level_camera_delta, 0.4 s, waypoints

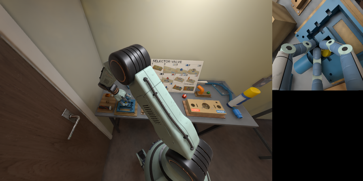R -67 641 396, 51 86 -3, -84 49 -21, 8, tips 0 -13 146, 10 7 146, -10 4 146. Base. Camera 690, 0 78 63, 100 0 0

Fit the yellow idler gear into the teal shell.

R500504500500499500508t500499500i506500501m496504501 B500500500
